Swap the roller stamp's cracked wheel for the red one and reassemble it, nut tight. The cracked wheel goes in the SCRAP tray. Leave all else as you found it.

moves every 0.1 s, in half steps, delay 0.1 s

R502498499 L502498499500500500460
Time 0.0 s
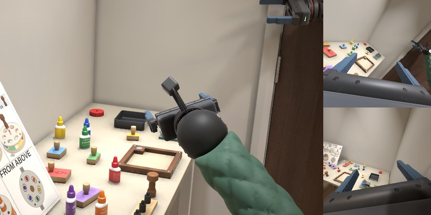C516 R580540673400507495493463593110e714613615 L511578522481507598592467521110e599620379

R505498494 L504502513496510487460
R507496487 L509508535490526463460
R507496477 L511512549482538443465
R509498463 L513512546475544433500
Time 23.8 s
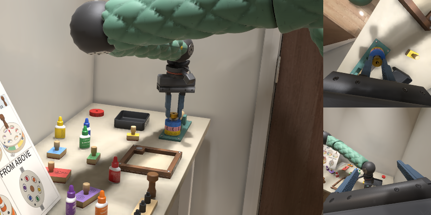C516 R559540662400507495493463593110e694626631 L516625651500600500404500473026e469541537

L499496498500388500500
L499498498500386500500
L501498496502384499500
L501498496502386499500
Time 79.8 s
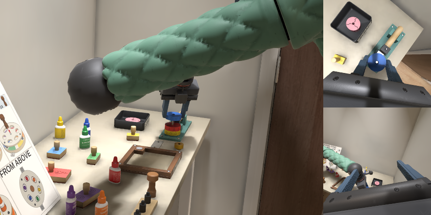C516 R559540662400507495493463593110e694626631 L516625651491591539598500522048e472567513

L502510499
L501508497
L499508498
L499508498
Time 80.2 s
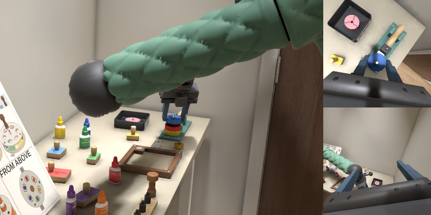C516 R559540662400507495493463593110e694626631 L516627651491591539598500522048e473568513

L501508497
L501506497
hold
hold
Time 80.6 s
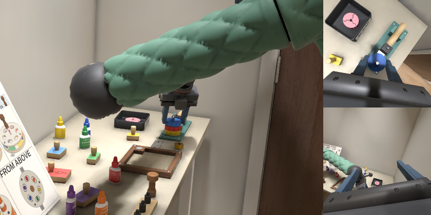C516 R559540662400507495493463593110e694626631 L516629651491591540598500522048e473569513

L501498497500500500510
hold
hold
hold
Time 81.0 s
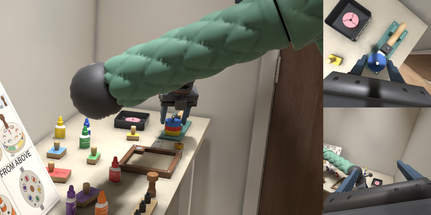C516 R559540662400507495493463593110e694626631 L516630651491591539598500522058e473569513

hold
L499478498
L499450498
L492436482502508499500
L480446458502522499500
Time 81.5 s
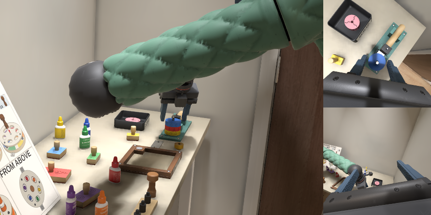C516 R559540662400507495493463593110e694626631 L516626651491591539598500522058e472568513

L467470435500532500500e468456432
L461492422500536500500
L461520424500536500500
L469548436499534498500
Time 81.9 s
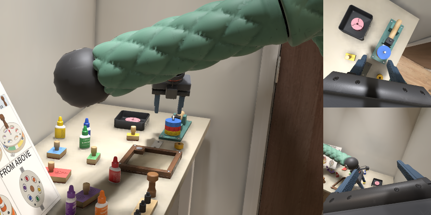C516 R559540662400507495493463593110e694626631 L510619640498591541600500503058e466559500

L481558460499530498500
L494554481500524500500
L500538492500516500500
hold
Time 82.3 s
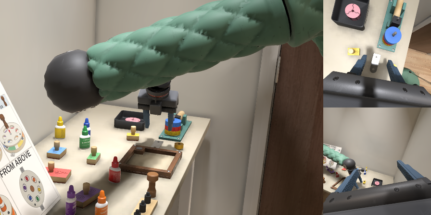C516 R559540662400507495493463593110e694626631 L505629631508591540598500481058e466559490

L502500499
hold
L504496499
hold
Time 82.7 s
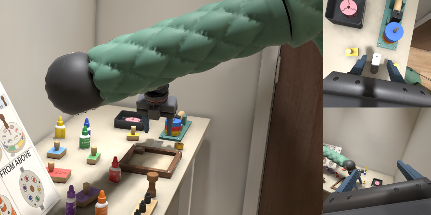C516 R559540662400507495493463593110e694626631 L505632631509591540598500478058e466560489

hold
L503496501
L504496501
hold
hold
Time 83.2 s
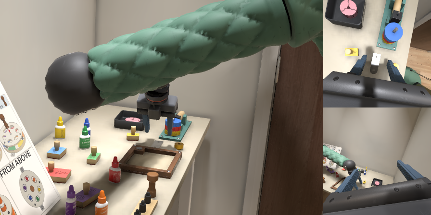C516 R559540662400507495493463593110e694626631 L505632631509591540598500478058e466560490

hold
L501518497501500502481
L501540497
L501544497e508516512
L499530498
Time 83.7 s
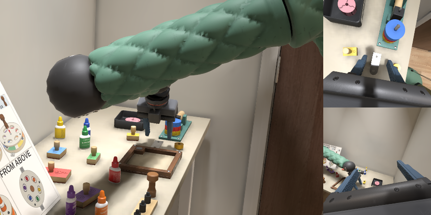C516 R559540662400507495493463593110e694626631 L505636631509591540598500478046e467562490

L499514498
hold
hold
hold
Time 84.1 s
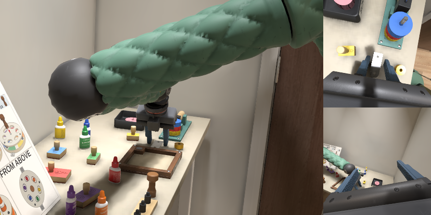C516 R559540662400507495493463593110e694626631 L505640631509591540598500478039e467563490

hold
hold
hold
hold
L502498499500502500460
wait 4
